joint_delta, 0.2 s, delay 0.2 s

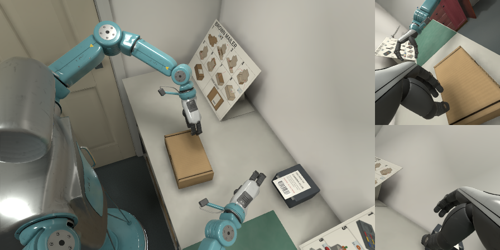R joints 52 53 -55 100 9 -14 73, 629 -194 1000, 55 48 -68, 73 11 68, 52, tips 15 13 124, 21 80 125, 4 80 125. L joints 116 29 -122 83 -39 44 122, 538 89 992, 3 1 -100, -8 100 1, 22, tips 15 -29 124, 21 -66 125, 4 -65 125. Torso joints 300. Base. Camera 281 -441 1781, 25 56 -79, 92 -38 2

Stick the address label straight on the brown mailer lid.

R431391649261429767483499t500500500i500500500 L501501499502500500500501t500501500i500499500m500500500 B500500500
